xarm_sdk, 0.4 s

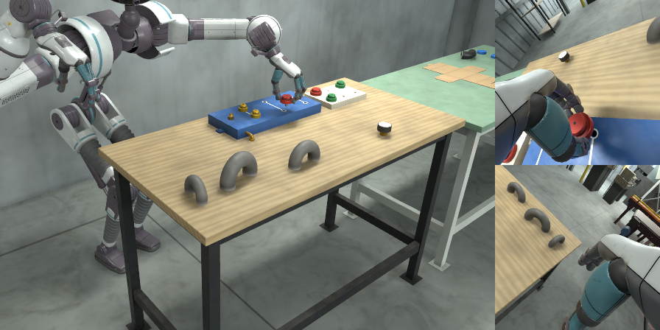R 461 -519 1129, 0 0 -100, 100 0 0, 119, tips 21 -14 152, 30 130 154, 6 130 155. L 741 236 944, 0 0 -100, -97 -26 0, 44, tips 21 -25 153, 34 -90 154, 9 -89 154. Base. Camera 1589 -1395 1640, -47 74 -48, 84 54 2
right.set_servo_cartesian([460.7, -519.2, 1128.5, -179.9, 0.0, 90.0])
right.set_gripper_position(850)
right.move_thumb(21.3, -13.5, 151.9)
right.move_index(30.0, 129.6, 153.6)
right.move_middle(5.7, 130.2, 154.5)
left.set_servo_cartesian([740.8, 235.9, 944.4, 179.8, 0.1, -75.1])
left.set_gripper_position(312)
left.move_thumb(21.1, -25.4, 152.8)
left.move_index(33.8, -89.7, 154.3)
left.move_middle(8.8, -89.2, 154.2)
base.move(0.0, 0.0, 0.0)

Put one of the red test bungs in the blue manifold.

right.set_servo_cartesian([460.5, -518.7, 1129.0, -180.0, 0.0, 90.0])
left.set_servo_cartesian([737.9, 225.5, 938.7, 179.8, 0.1, -75.0])
left.set_gripper_position(208)
left.move_thumb(22.4, -42.4, 149.6)
left.move_index(32.8, -81.6, 153.0)
left.move_middle(8.7, -82.3, 152.2)
base.move(0.0, 0.1, 0.0)
